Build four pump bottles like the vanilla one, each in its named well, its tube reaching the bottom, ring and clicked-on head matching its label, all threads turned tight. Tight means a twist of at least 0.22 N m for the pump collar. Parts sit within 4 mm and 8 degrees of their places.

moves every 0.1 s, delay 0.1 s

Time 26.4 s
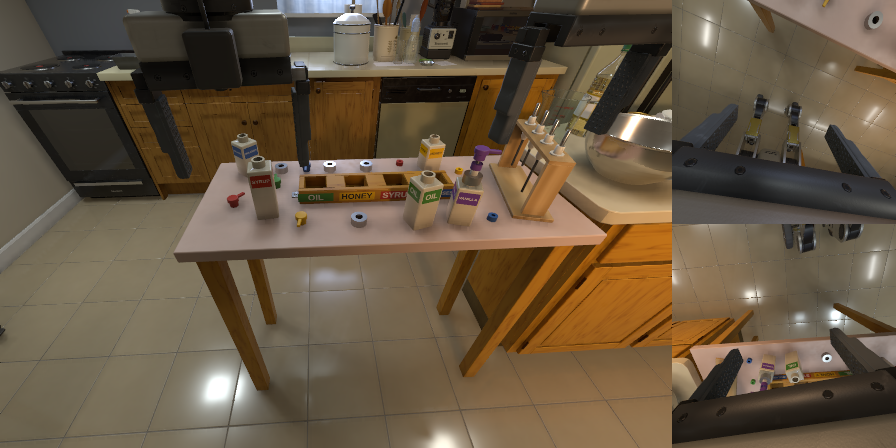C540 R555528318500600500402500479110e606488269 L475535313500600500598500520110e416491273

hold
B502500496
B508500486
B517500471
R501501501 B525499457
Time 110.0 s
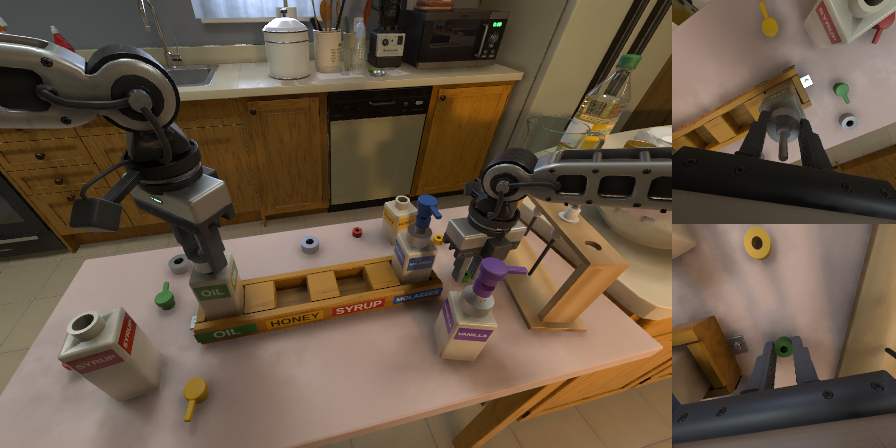C540 R559603331500600500598500520021e610526285 L455570312499600500418499557036e399501268

L501502500500553499500
L501502500500554499500
L501502500500554499500
L501502500500553499500e497508501
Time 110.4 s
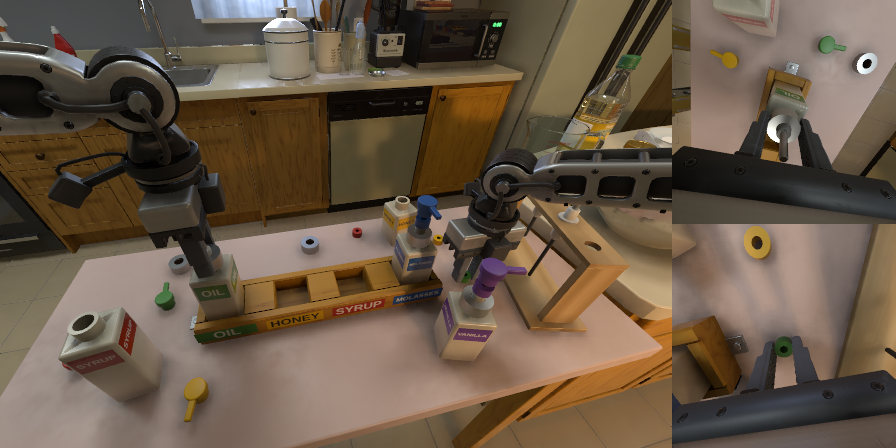C540 R559603331500600500598500520021e610526286 L455570312500600500482500598036e398505269

L501502499500553500500
L502502499500554500500
L501502499499554500500
L501502499499553499500e498507501
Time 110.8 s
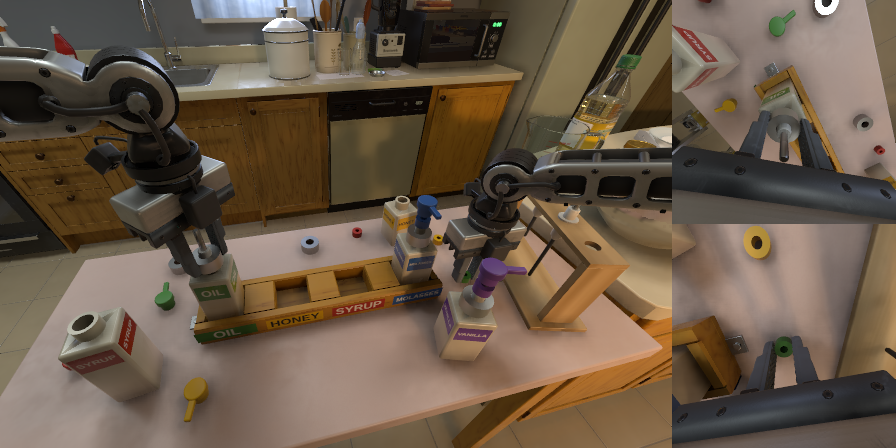C540 R559603331500600500598500520021e610526286 L455570312499600501558500582036e397508270

L501502499499553499500
L501502499499554500500
L501502499499554500500
L501502499499553500500e499505501
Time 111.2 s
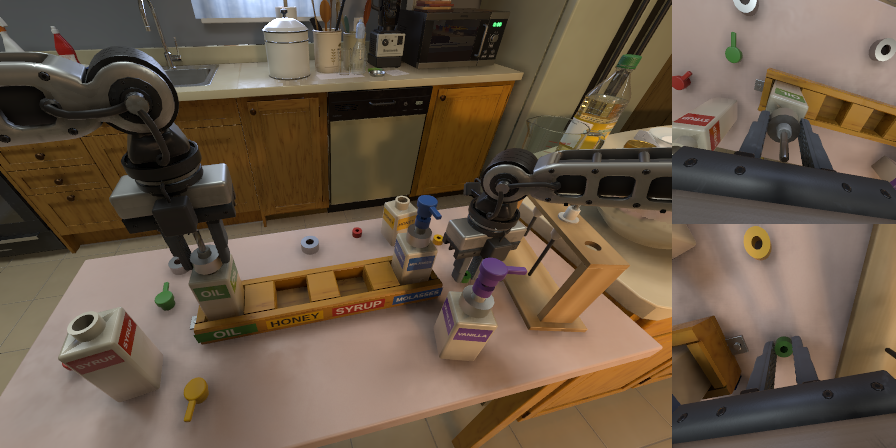C540 R559603331500600500598500520021e610526285 L455570312500600501599500517036e396511270

L501502499499553500500
L500502499499550500500
L500501499499532500500
L500501498499508500512
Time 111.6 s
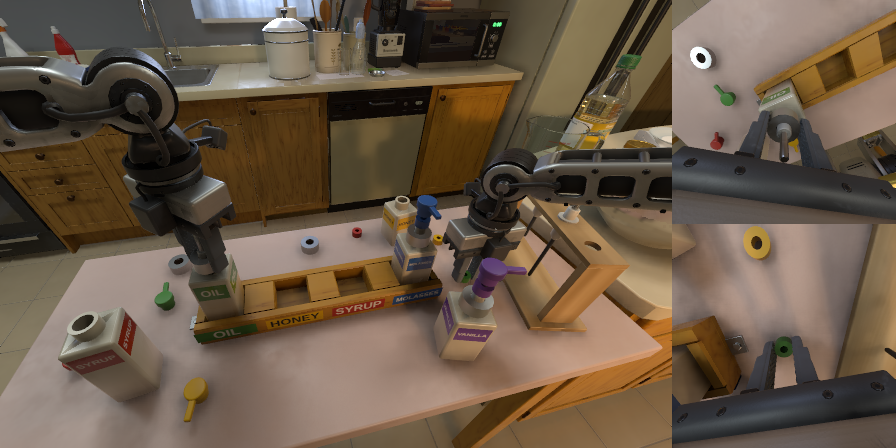C540 R559603331500600500598500520021e610526286 L455571312500600501585500447036e396514271

L500501498499479500500
L500501499500456500500e501494499
L500500501500445500500
L501500500500443500500
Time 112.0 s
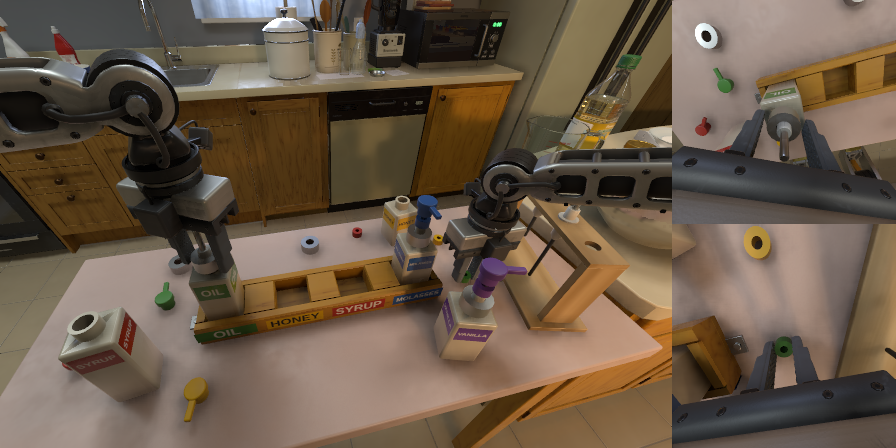C540 R559603331500600500598500520021e610526286 L455571312500600500599500483048e396513271

L500500500500443500500e502492499
L500500500500444500500
L500499500500444499500
L500500500500444499500e501493498
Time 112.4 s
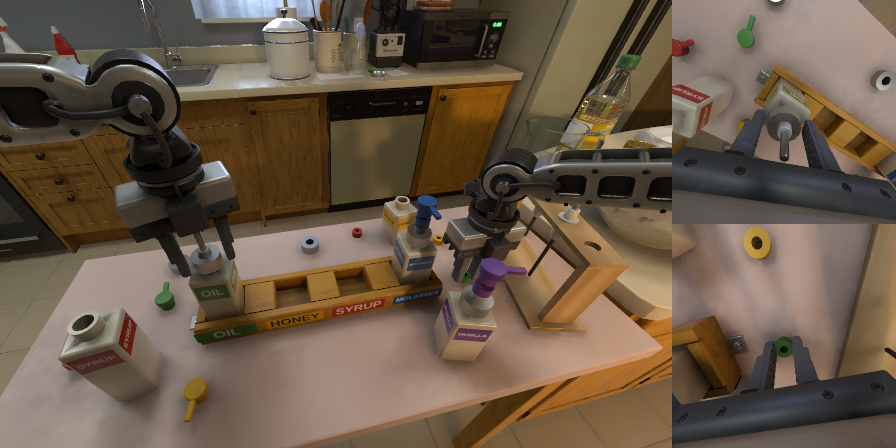C540 R559603331500600500598500520021e610526286 L455571312500600500579500562048e396510270

L500500500500443500500
L500500500500443500500
L500500500500444500500e503491498
L500500500500444500500
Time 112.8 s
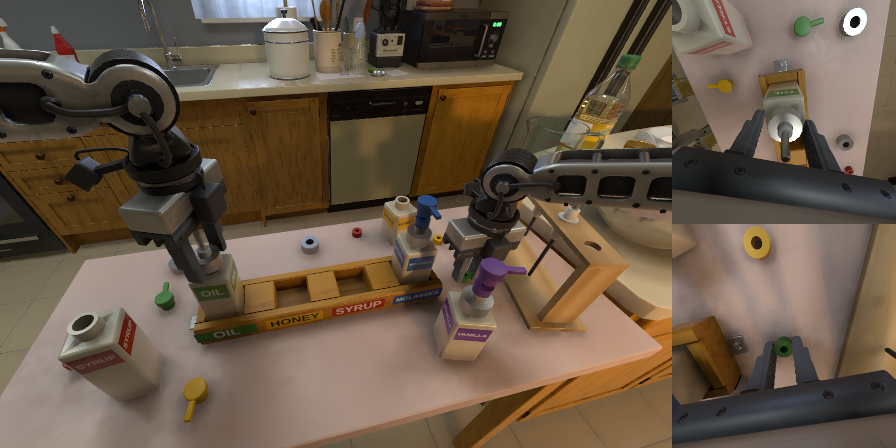C540 R559603331500600500598500520021e610526286 L455571312500600500507500600048e397508270

L500500500500443500500
L500500500500443500500e503490498
L500500500500444500500
L500500500500444500500
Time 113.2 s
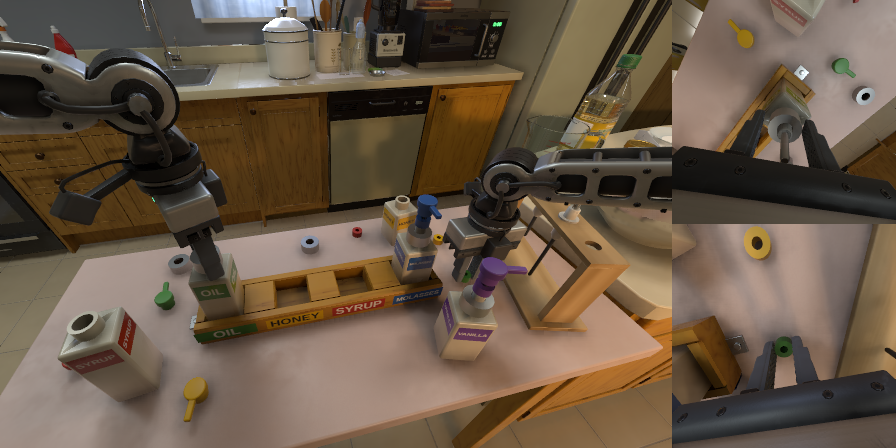C540 R559603331500600500598500520021e610526285 L455571312500600500430500572048e398503269

L500500500500444500500
L500500500500444500500e506488498
L500500500500443500500
L500500500500447500500
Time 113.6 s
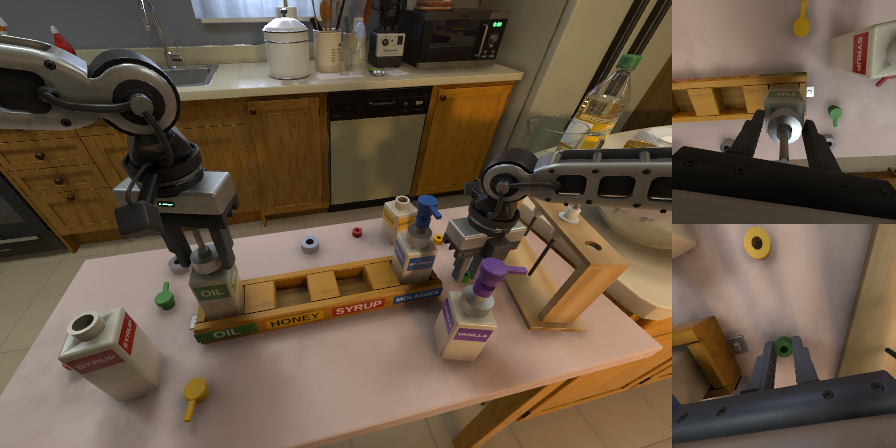C540 R559603331500600500598500520021e610526285 L455571312500600500400500497048e400499268

L500500500500467500500
L500500500500492500483
L500500500500521500500
L500500500500544500500e497507502
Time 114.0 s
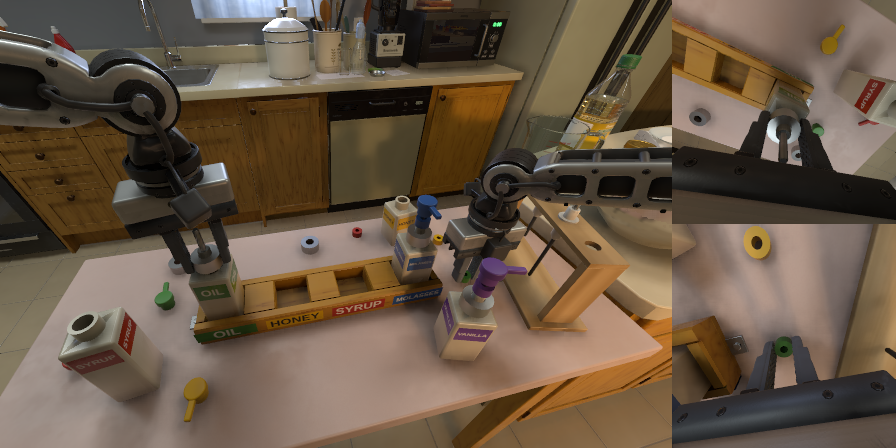C540 R559603331500600500598500520021e610526286 L455571312500600500407500463036e401497267

L500500500500555500500
L501500500500557500493
L501500500500557500504
L500500500500556500500e496509501
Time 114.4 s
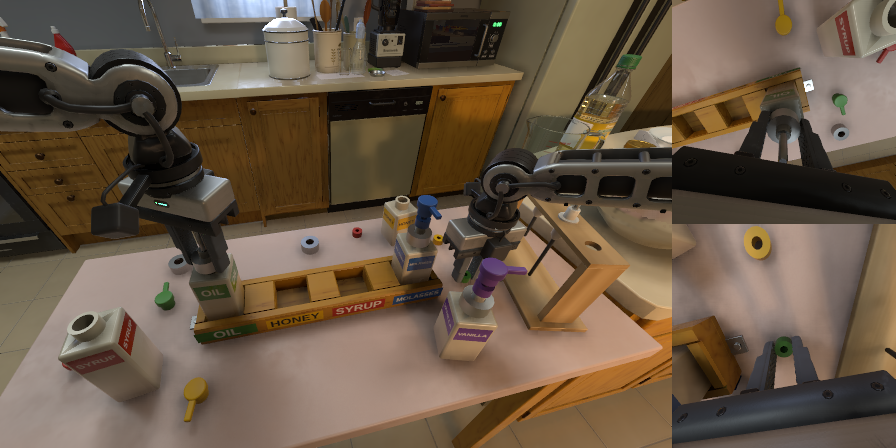C540 R559603331500600500598500520021e610526285 L455571312499600500409500541036e400501268

L500500500500556499500
L501500500500557499500
L501500500500557499500e497508502
L501500500500556499500
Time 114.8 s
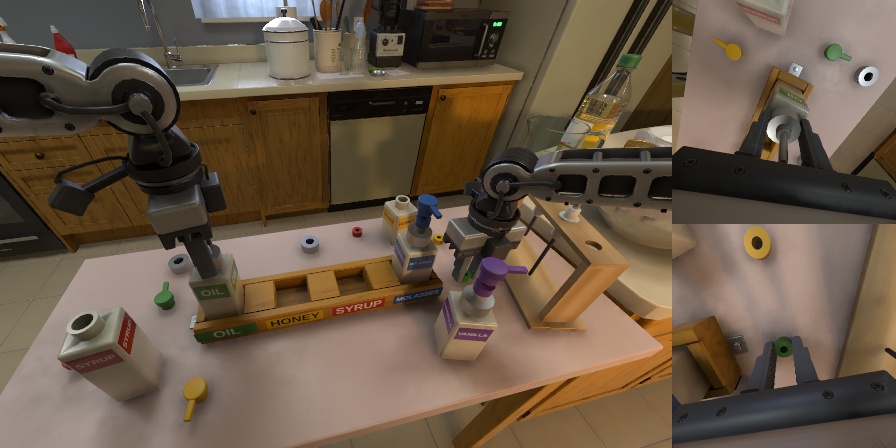C540 R559603331500600500598500520021e611526285 L455571312499600500469500595036e398505269

L501500500500556499500
L501500499500557499500
L501500499500557500500e498507501
L501500499500557500500
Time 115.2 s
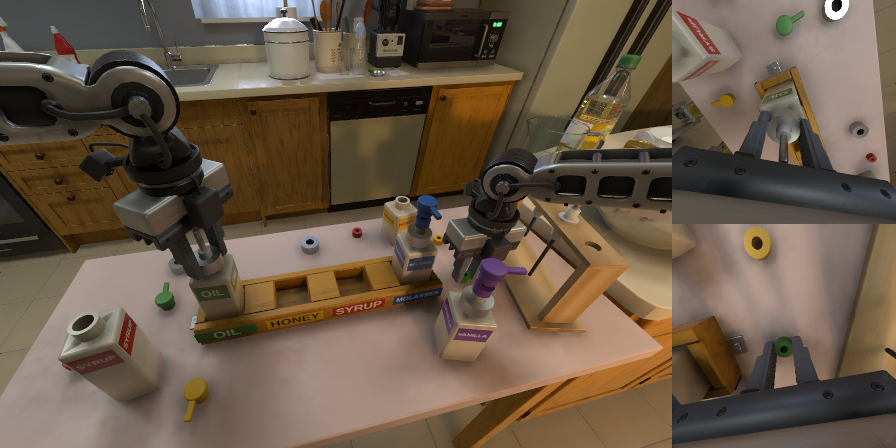C540 R559603331500600500598500520021e610526285 L455571312500600501550500587036e397509270

L501500499499557500500
L501500500499556499500e499506501
L501500499499556499500
L501500499499557500500
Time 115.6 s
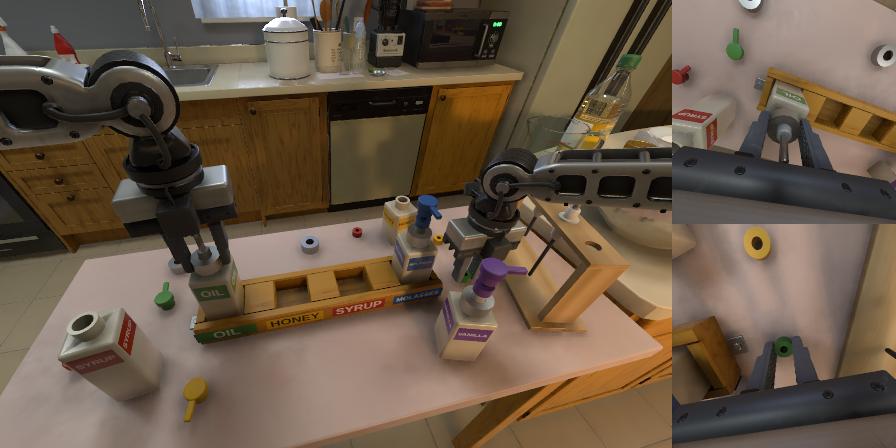C540 R559603331500600500598500520021e610525285 L455571312500600501598500522036e396511270

L501500499499557500500
L500500499499553500500e499505501
L500500499499533499500
L500500499499512499500
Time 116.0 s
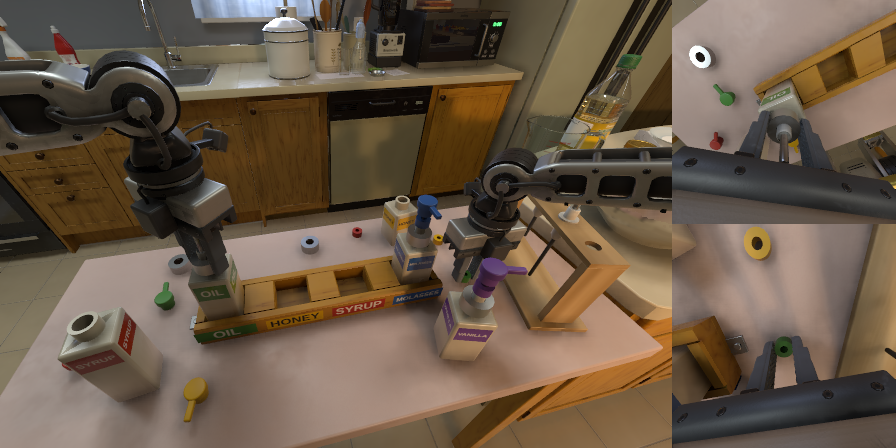C540 R559603331500600500598500520021e610526285 L455571312500600501585501447036e396514271

hold
hold
L501500499500477500512
L501500499500454500500
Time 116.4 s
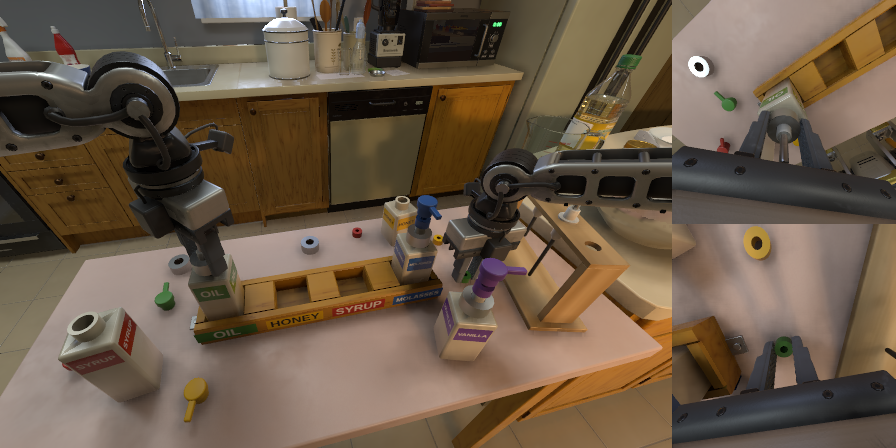C540 R559603331500600500598500520021e610526285 L455571312500600501584500446036e395515271

L500500500499444499500e502492499
L499500501499443499500
L500500500500443500500
L501500500500444500500
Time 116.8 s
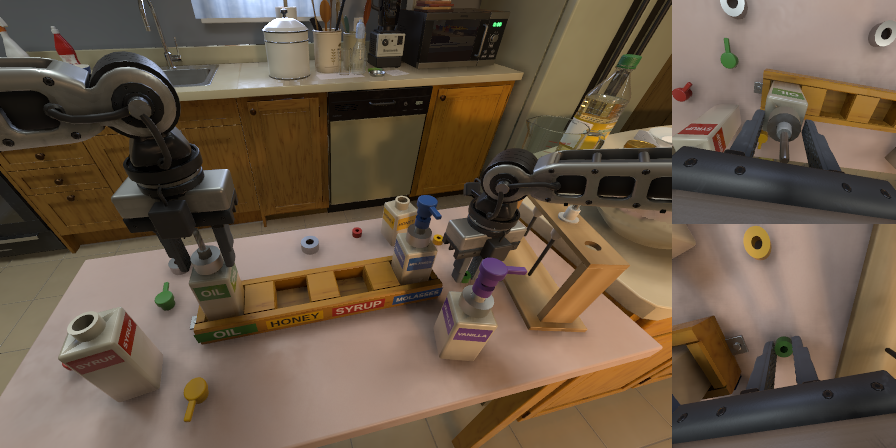C540 R559603331500600500598500520021e610526286 L455571312500600500597500525048e396512270

L500500500500444500500
L499500500500444500500e501490497
L500500500500443500500
L500499500500443500500
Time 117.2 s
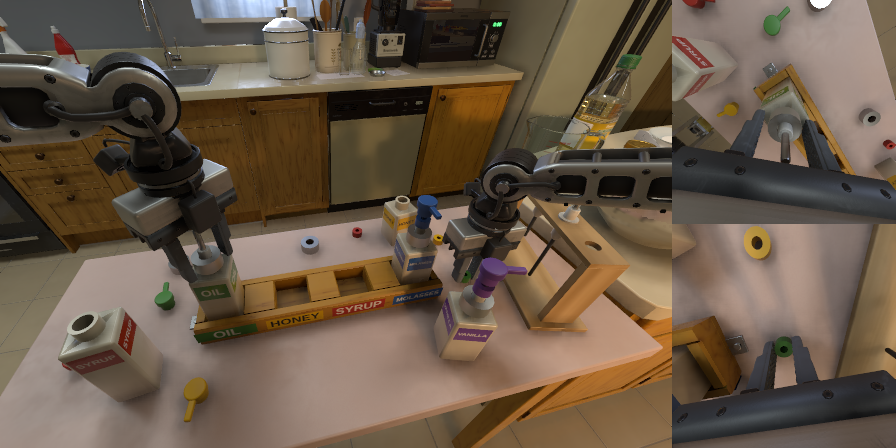C540 R559603331500600500598500520021e610526286 L455571312500600500547500588048e397509270

L500500500500444500500
L500500500501444500500
L500500500500443500500e503490498
L500500500500443500500
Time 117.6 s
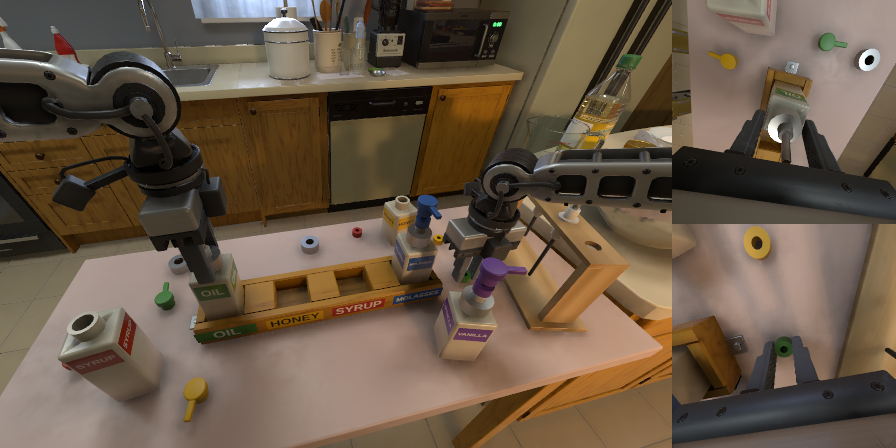C540 R559603331500600500598500520021e610526285 L455571312500600500466500594048e397506269

L500500500500444500500
L500500500500444500500e504489498
L500500500500444500500
L500499500500447500500
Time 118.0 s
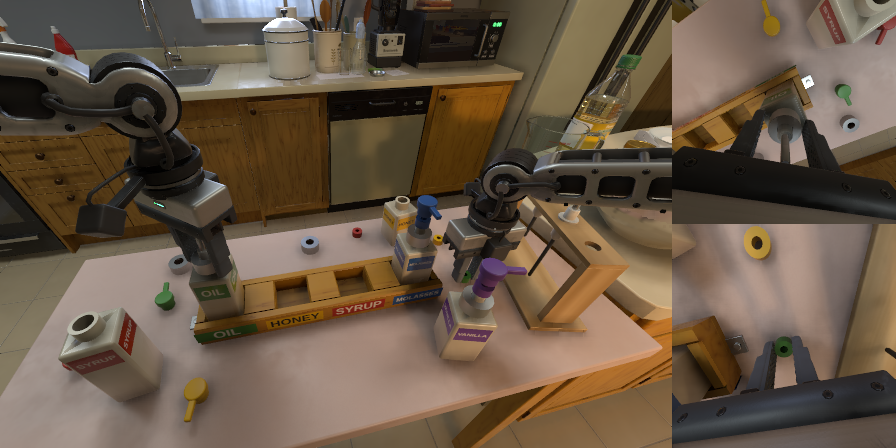C540 R559603331500600500598500520021e610526285 L455572312500600500407500538048e399502269

L500500500500467500500
L500500500500492500482
L500500500500521500500
L500500500500543500500
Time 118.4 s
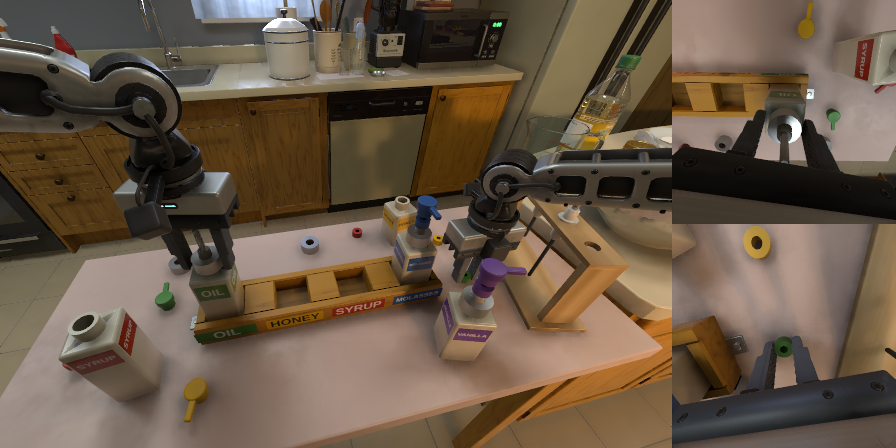C540 R559603331500600500598500520021e610526286 L455571312500600500400500504036e400500268

L500500500500553500500e497508501
L500500500500555500500
L500500500500555500500
L500500500500555500490
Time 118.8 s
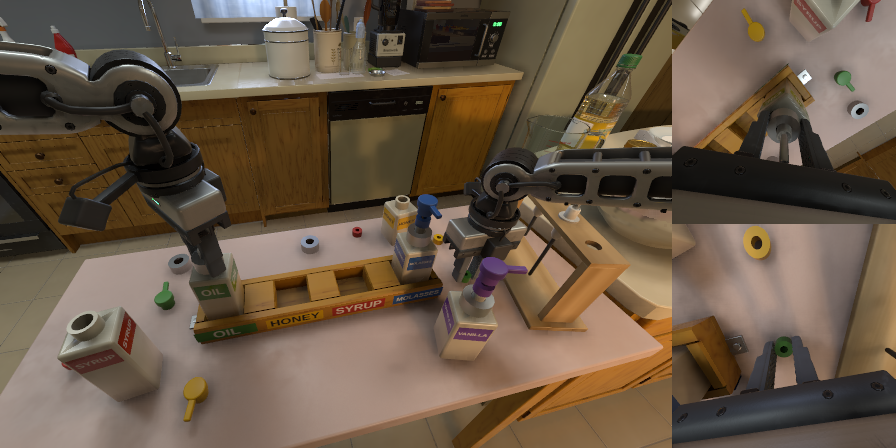C540 R559603331500600500598500520021e610526285 L455571312500600500431500573037e399503269

L501500500500555499500e497507501
L501500500500555499500
L501500500500555499500
L500501500500555500500
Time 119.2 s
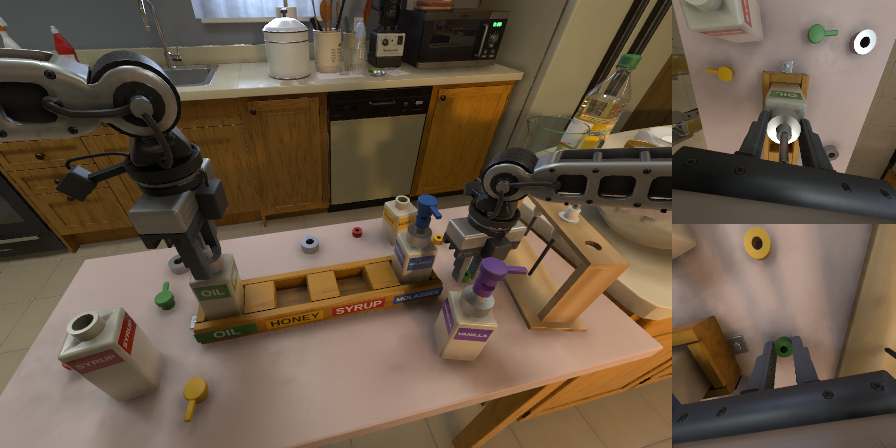C540 R559603331500600500598500520021e610526285 L455571312500600500506500600036e397507269

L501501500500555500500e498506501
L501501500500555500500
L501501500500555499500
L500501500500555499500
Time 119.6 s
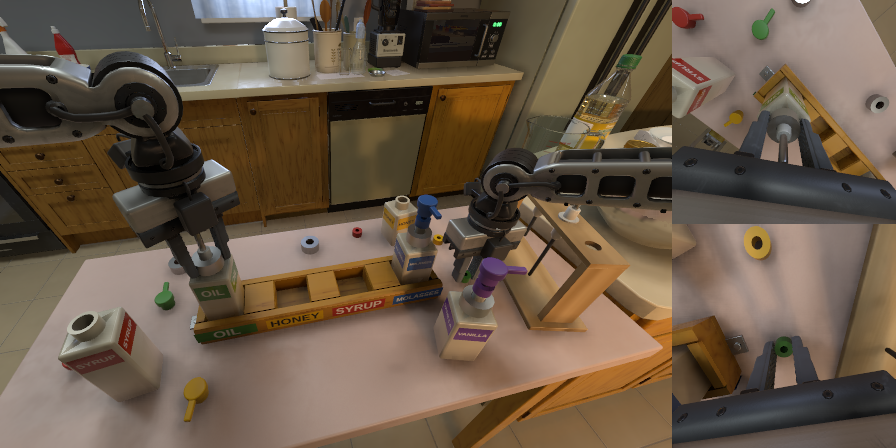C540 R559603331500600500598500520021e610526285 L455571312499600500576501565036e397510270

L501500499500555499500e498505500
L501500499500555499500
L501500500500555499500
L501500500499552499500
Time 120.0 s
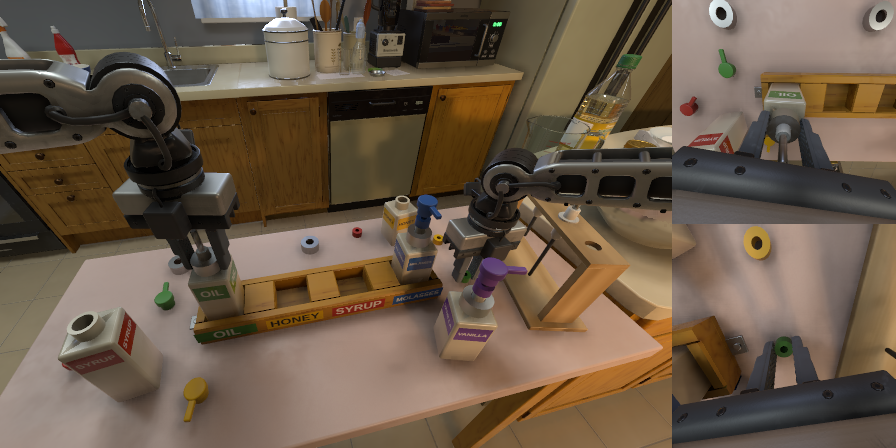C540 R559603331500600500598500520021e610526285 L455571312499600500599501490036e396513271

L500500500500535500500
hold
hold
hold
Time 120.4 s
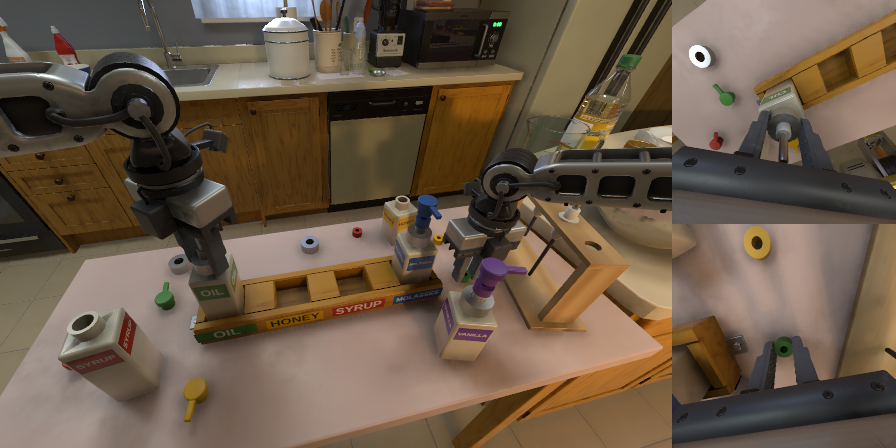C540 R559603331500600500598500520021e610526286 L455571312500600500588500452037e395515271

L501500499500478499511e501494499
L501500499500454499500
L500500500500444500500
L500500500499444500500
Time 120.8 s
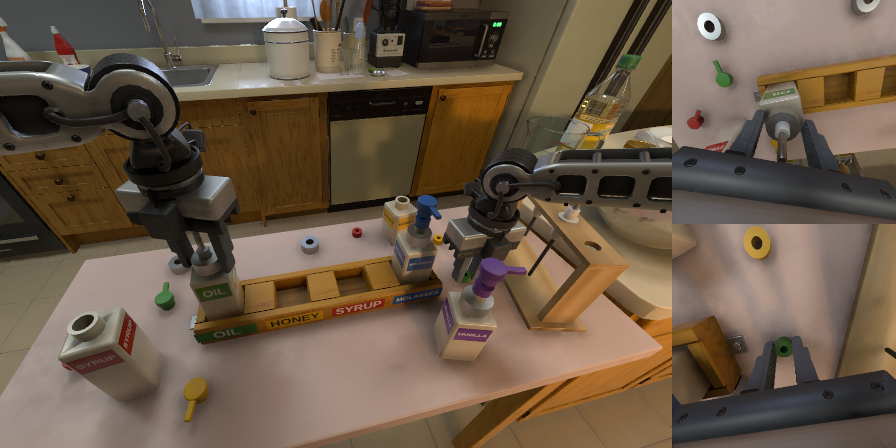C540 R559603331500600500598500520021e610526286 L455572312500600501600500493048e396513270

L500500500500444500500e502492499
L500500500500444500500
L500500500500443500500
L500500500500443499500e501492498
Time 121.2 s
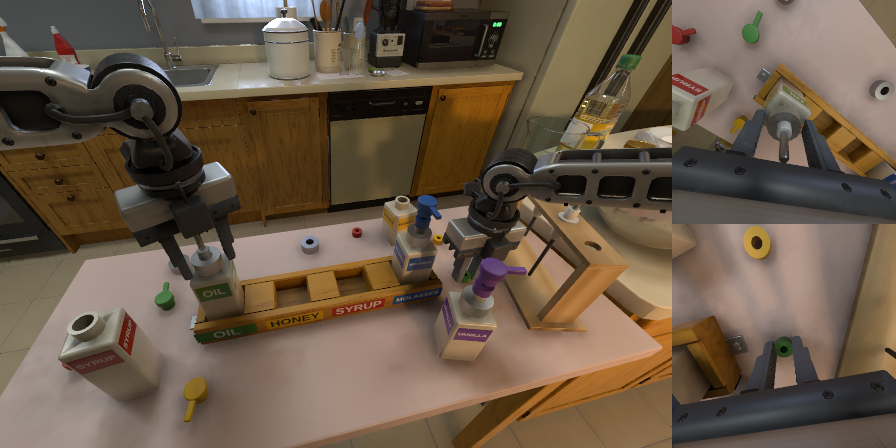C540 R559603331500600500598500520021e610526286 L455572312500600500572500569048e396511270

L500500500500444500500
L500500500500448500500
L500501500500467500500
L500500500501491500483
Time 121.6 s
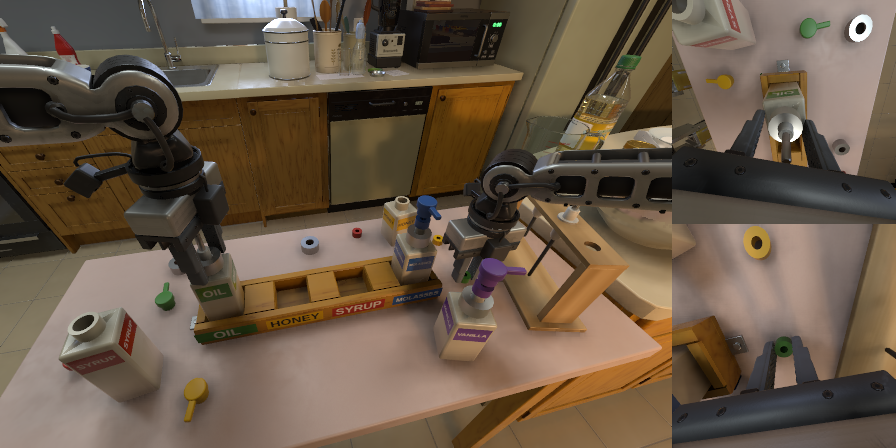C540 R559603331500600500598500520021e610526286 L455572312500600500503500600048e397508270

L500500500500520500500
L500499500500542500500e499504500
L499500500500552500500
L500500499500555500500
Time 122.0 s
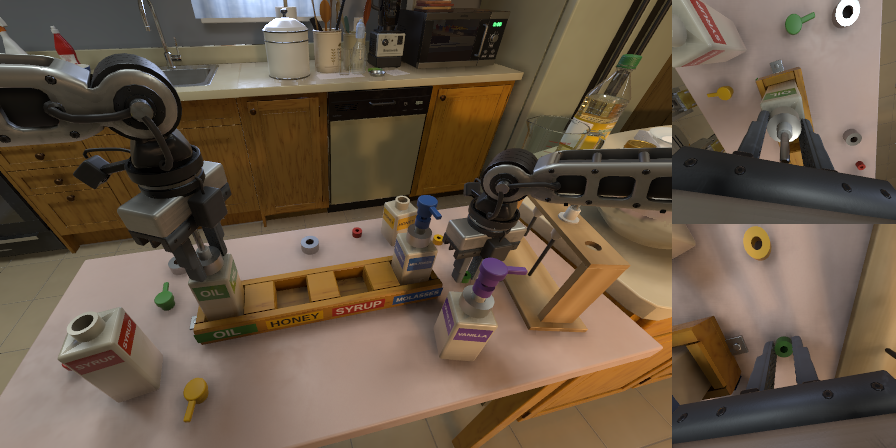C540 R559603331500600500598500520021e610525285 L455572312500600500538500593038e397508270

L500500500500556500500
L500500500500556500500e499504501
L500500500500555500490
L500500500500556500500
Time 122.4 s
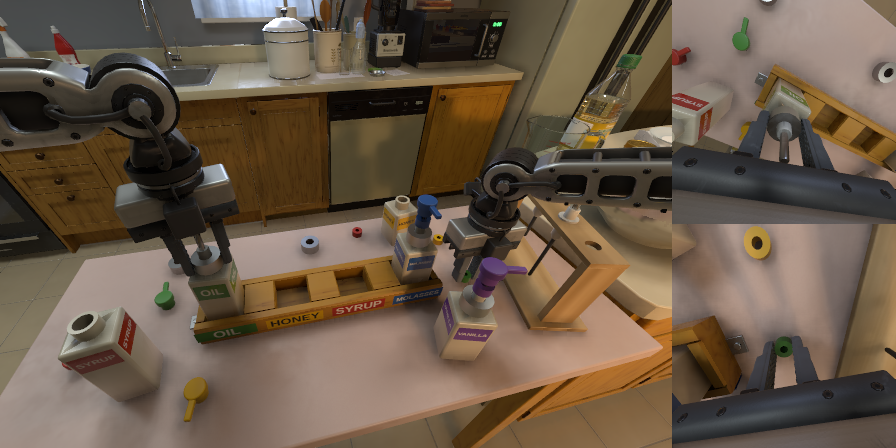C540 R559603331500600500598500520021e610526285 L455572312500600500593500538038e396512270

L500500500500556500500
L501500500500552500500
L501500500500533500500
L501500500500515500500
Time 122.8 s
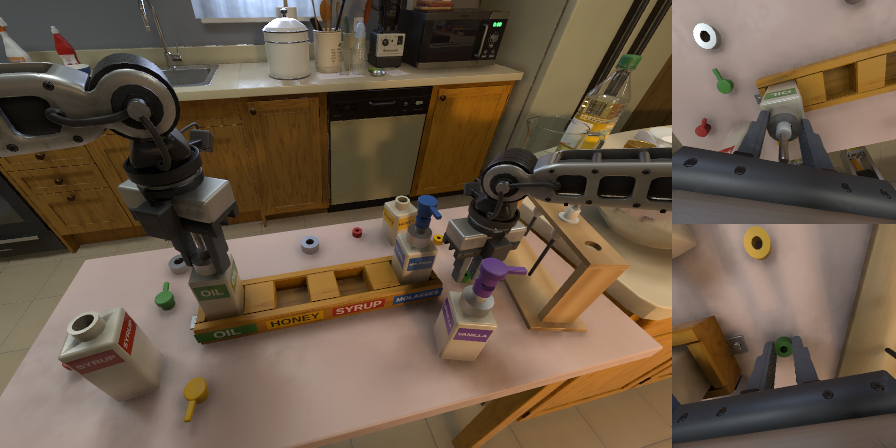C540 R559603331500600500598500520021e610526285 L455572312500600500594500466038e395515271

hold
hold
L501500500500478500511e501494499
L501500500500454500500
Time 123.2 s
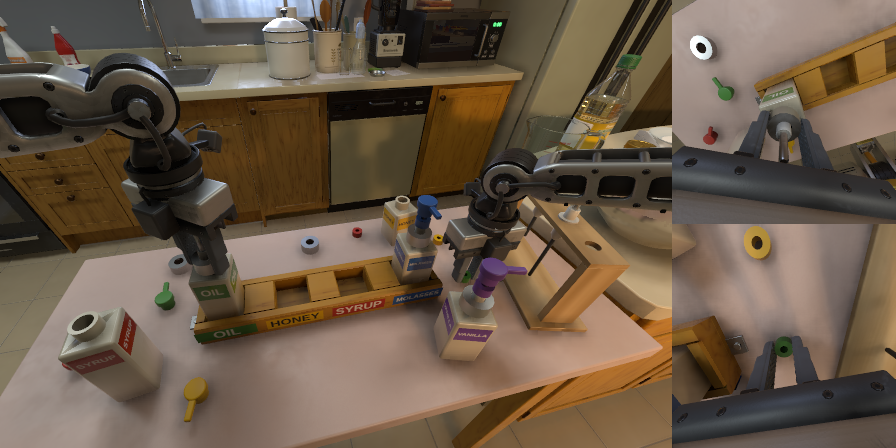C540 R559603331500600500598500520021e610526286 L455572312500600500593500464040e395515271

L500500500500445500500
L500500500500444500500e500493498
L500500500500444500500
L500500500500444500500
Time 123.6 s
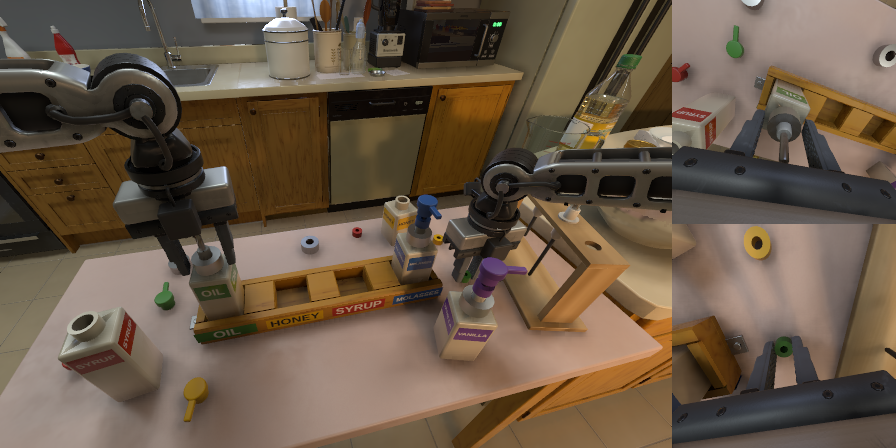C540 R559603331500600500598500520021e610526285 L455572312500600500590500543048e396512270

L500500500500443500500e501492498
L500500500500443500500
L500500500501444500500
L500500500500448500500
